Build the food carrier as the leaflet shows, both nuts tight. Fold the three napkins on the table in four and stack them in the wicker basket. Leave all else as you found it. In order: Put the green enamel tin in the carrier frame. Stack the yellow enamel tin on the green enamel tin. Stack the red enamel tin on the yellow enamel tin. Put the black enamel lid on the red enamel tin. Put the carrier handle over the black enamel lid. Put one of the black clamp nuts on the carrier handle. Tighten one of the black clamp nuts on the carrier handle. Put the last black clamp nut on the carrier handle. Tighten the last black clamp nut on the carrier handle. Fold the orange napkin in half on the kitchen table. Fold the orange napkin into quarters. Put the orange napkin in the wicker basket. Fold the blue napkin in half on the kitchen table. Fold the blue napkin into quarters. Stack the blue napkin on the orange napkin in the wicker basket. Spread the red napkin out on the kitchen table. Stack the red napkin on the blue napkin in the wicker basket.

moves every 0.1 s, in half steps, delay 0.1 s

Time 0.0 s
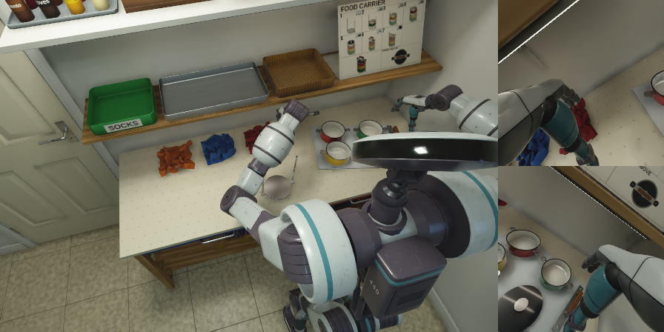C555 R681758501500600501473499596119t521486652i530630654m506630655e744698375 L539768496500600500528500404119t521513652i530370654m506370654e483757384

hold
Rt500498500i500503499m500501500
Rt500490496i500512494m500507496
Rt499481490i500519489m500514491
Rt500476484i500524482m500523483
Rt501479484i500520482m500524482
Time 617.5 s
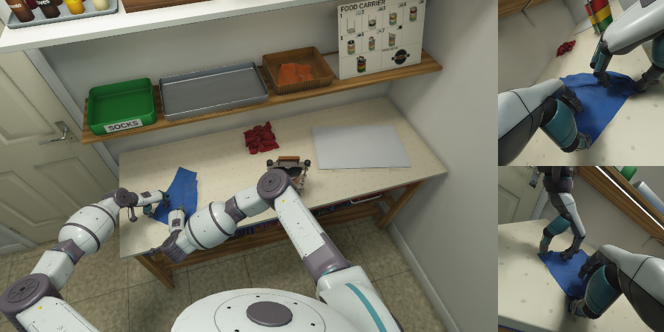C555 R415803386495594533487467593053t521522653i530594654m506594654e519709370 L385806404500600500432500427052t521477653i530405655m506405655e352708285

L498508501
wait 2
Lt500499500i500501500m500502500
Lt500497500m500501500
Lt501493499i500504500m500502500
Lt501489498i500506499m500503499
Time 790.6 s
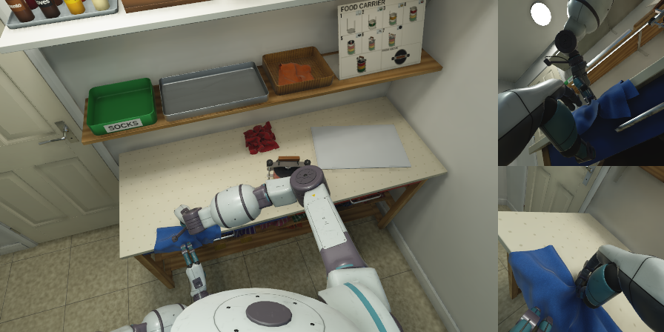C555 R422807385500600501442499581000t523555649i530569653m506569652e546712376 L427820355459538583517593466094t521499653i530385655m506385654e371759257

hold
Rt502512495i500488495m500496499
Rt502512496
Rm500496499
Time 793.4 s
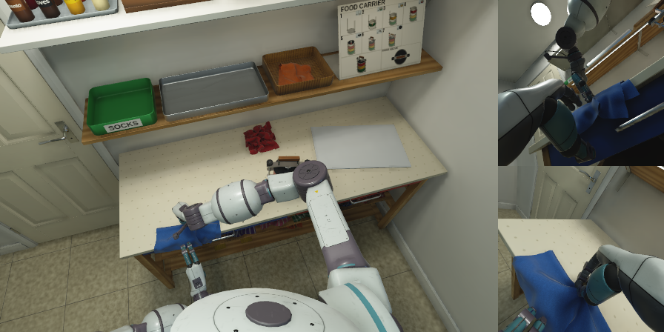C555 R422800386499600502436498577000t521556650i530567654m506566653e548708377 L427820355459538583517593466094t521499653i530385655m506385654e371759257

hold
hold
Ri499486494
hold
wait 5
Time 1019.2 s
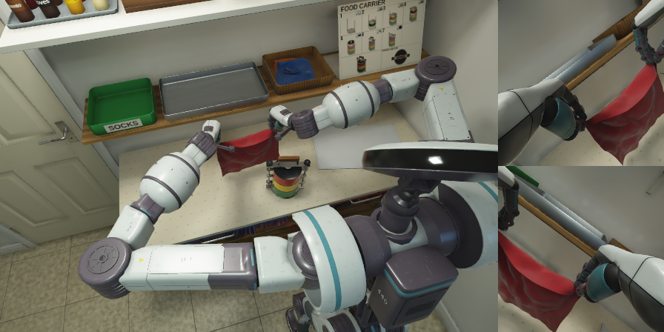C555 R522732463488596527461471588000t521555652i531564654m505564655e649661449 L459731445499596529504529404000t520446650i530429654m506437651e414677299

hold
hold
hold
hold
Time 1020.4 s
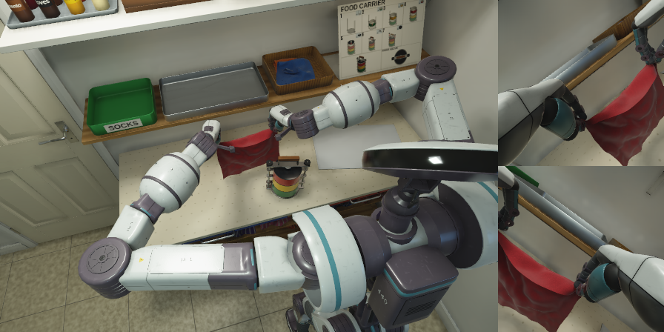C555 R522732463488596527461471588000t521555652i531564654m505564655e649661449 L459731445499596529504529404000t520446650i530429654m506437651e414677299

hold
hold
hold
hold
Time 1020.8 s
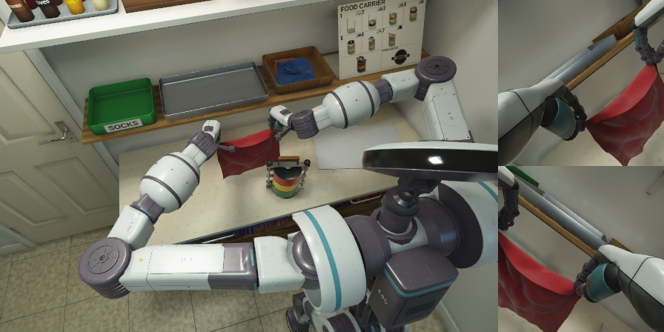C555 R522732463488596527461471588000t521555652i531564654m505564655e649661449 L459731445499596529504529404000t520446650i530429654m506437651e414677299

hold
hold
hold
hold
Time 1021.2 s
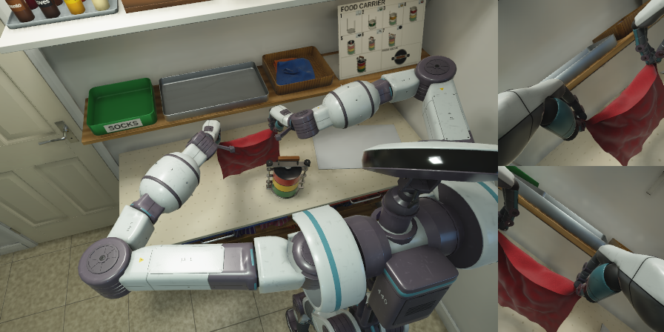C555 R522732463488596527461471588000t521555652i531564654m505564655e649661449 L459731445499596529504529404000t520446650i530429654m506437651e414677299

hold
B499502500
B498505500
B496508500
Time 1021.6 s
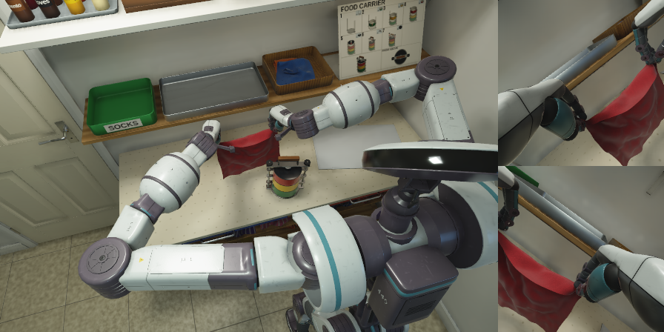C555 R522732463488596527461471588000t521555652i531564654m505564655e649661448 L459731445499596529504529404000t520446650i530429654m506437651e414677299

B494512500
B492516500
B490519500
B489522501
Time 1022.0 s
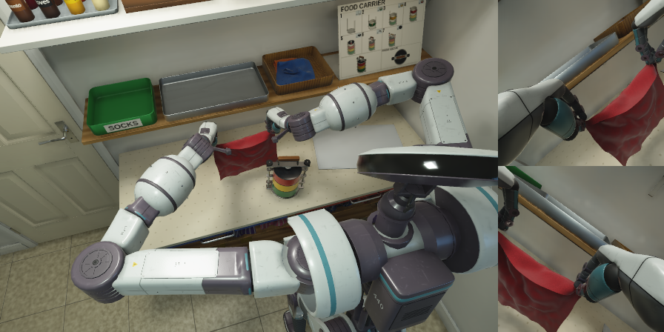C555 R518732460488596526461471588000t521555652i531564654m505564655e645661445 L455731442498596529504529404000t520446650i530429654m506437651e410677296

B488525501
B486528500
B485530500
B484532500
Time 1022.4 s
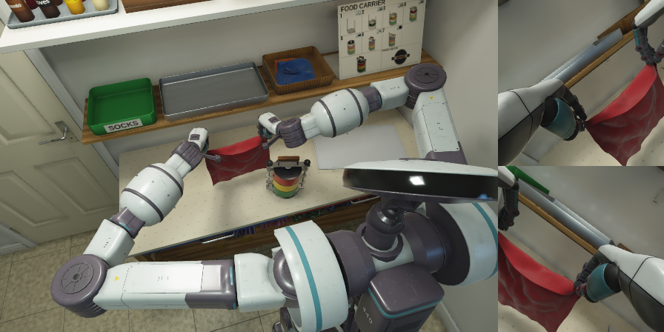C555 R509732452488596526461471588000t521555652i531564654m505564655e636661437 L446731434498596529504529404000t520446650i530429654m506437651e401677288

B483534501
B482536500
B481538500
B480539500
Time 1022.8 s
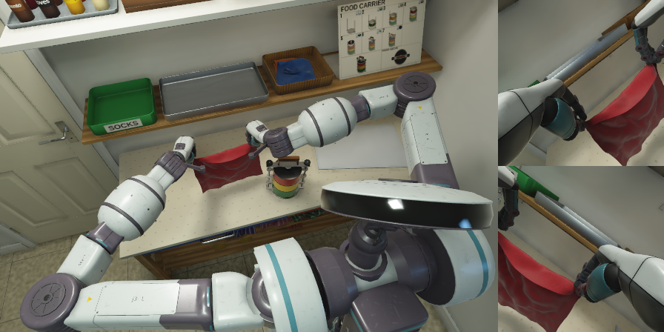C555 R497732441488596527461471587000t521555652i531564654m505564655e624661427 L434731423498596529504529404000t520446650i530429654m506437651e389677277

B480540501
B480540501
B480540501
B480540500
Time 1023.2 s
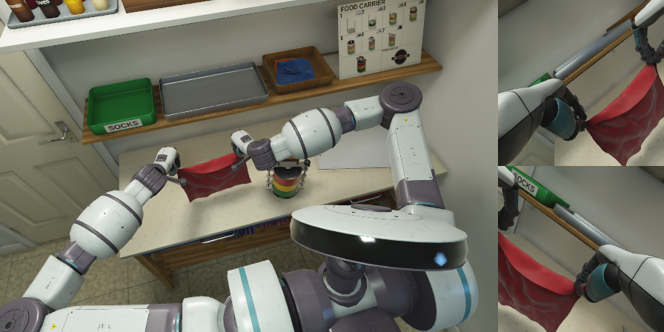C555 R482732428488596527461471587000t521555652i531564654m505564655e610661415 L419731410498596529505529405000t520446650i530429654m506437651e375677264

B481539500
B481538500
B481537501
B482536501
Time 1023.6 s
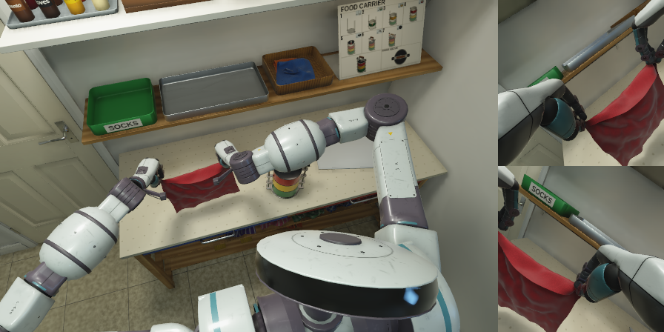C555 R468732416488596527461471587000t521555652i531564654m505564655e596661402 L405731398499596529505529405000t520446650i530429654m506437651e361677252

B483534501
B484532500
B486529500
B487527500
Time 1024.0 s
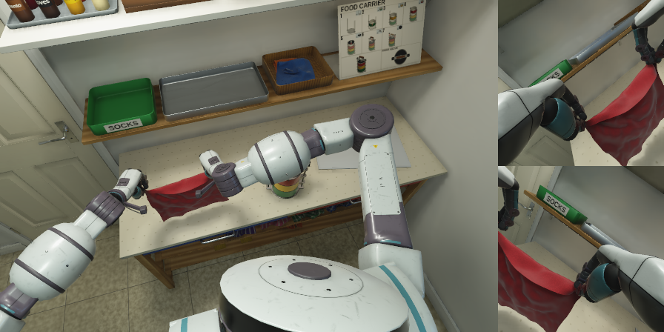C555 R456732405488596527461471587000t521555652i531564654m505564655e583661391 L393731386499596529505529405000t520446650i530429654m506437651e349677240

B488524501
B489521500
B491518500
B493515500
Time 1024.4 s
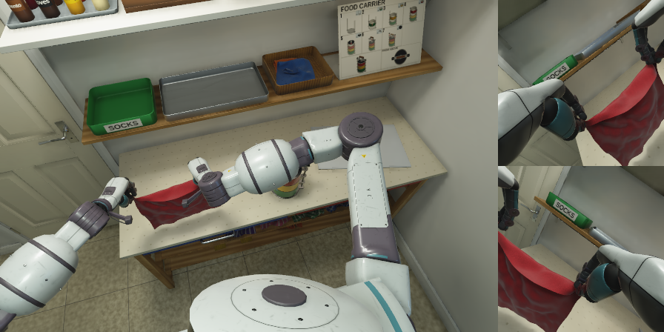C555 R447732397488596527461471587000t521555652i531564654m505564655e574661384 L384732379499596529505529405000t520446650i530429654m506437651e340677233

B494512500
B496508500
hold
hold
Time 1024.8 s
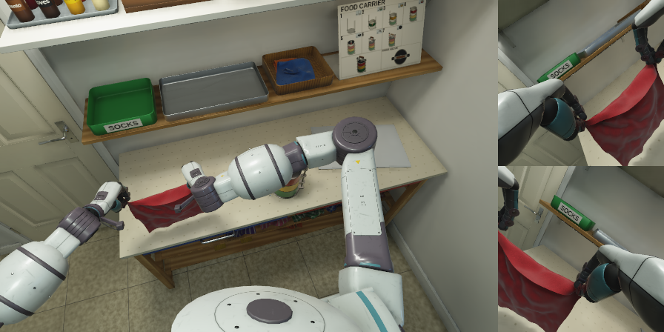C555 R443732393488596527461471587000t521555652i531564654m505564655e570661380 L380732375499596529505529405000t520446650i530429654m506437651e335677229

hold
hold
hold
hold
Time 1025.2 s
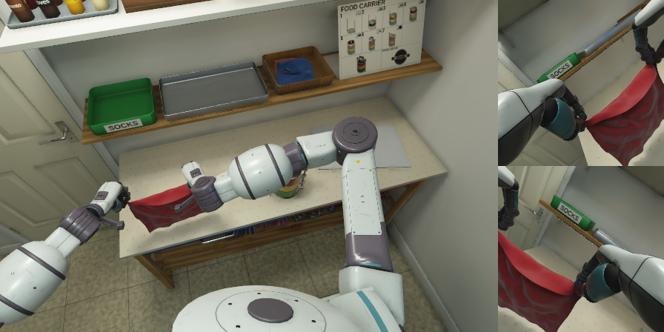C555 R443732394488596526461471587000t521555652i531564654m505564655e570661380 L380731375498596529505529404000t520446650i530429654m506437651e336677229

hold
hold
hold
hold
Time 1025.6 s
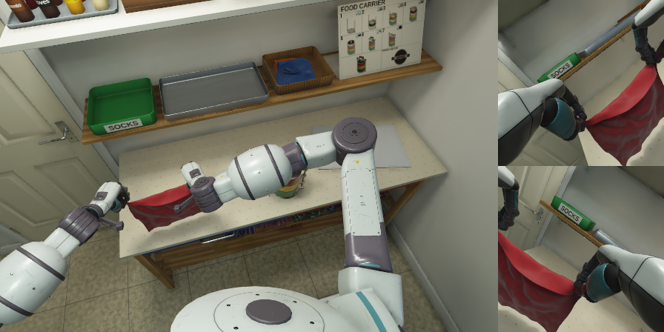C555 R442732393488596527461471587000t521555652i531564654m505564655e570661380 L379731375498596529505529405000t520446650i530429654m506437651e335677229

hold
hold
hold
hold
hold
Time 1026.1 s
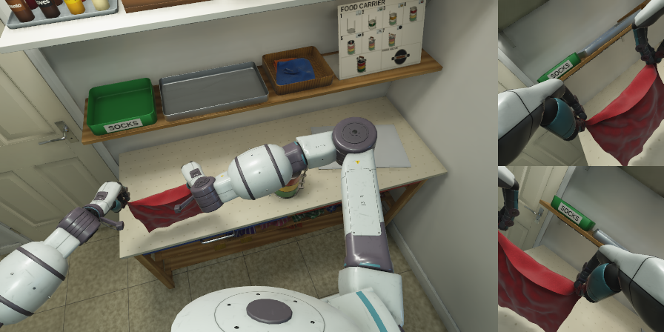C555 R442732393488596527461471587000t521555652i531564654m505564655e570661380 L379731375498596529505529405000t520446650i530429654m506437651e335677229

R506500494 L505500496
R510500488497500499500 L510500488497500499500
R519500481495498498500 L516500479496500499500
R523500475495498498500 L521498475494500500500
R525502470495498498500 L524500472494500500500
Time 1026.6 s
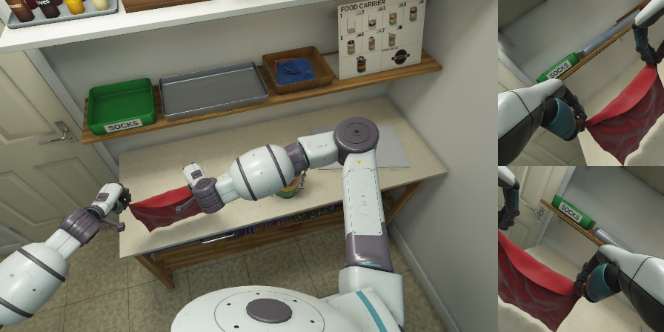C555 R444732391489596525460473588000t521555652i531564654m505564654e572661380 L381732373499596528505528404000t520446650i530429654m506437651e335677228

R523504470494500496500e514492497 L522500473494500500500
R521506469492500496500e509490497 L520502472491500499500
R517506471492498496500e512494498 L517502471491500499500
R516510469492498496500e510500498 L518504468492502501500
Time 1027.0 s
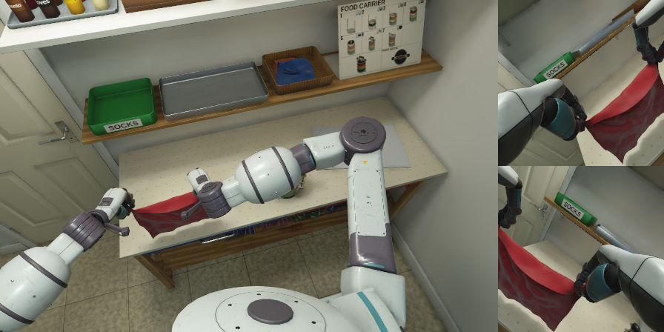C555 R450732384490597521459477588000t521555652i531564654m505564655e575660379 L386731367499597523505523403000t520446650i530429654m506437651e336677226

R516508469494498496500e506500500 L516500469494500500500
R513508466494498496500e502500499 L514500467493500498500
R511512464492500496500e498504501 L509506467491500499500
R509510465493500498500e496500499 L509508467494500500500
